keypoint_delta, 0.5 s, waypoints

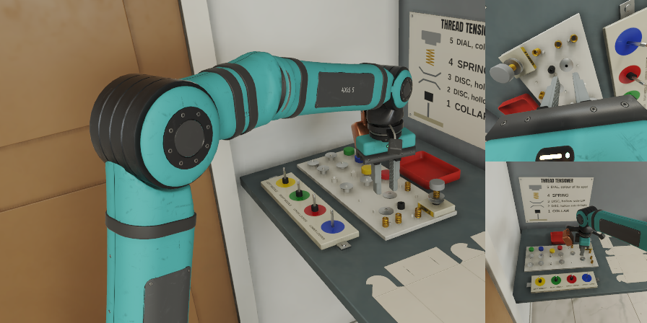R 239 532 899, -1 100 0, -98 -1 -18, 26. Camera 600, -6 43 90, 99 14 0

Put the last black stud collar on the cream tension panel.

R532517496502500499502501499
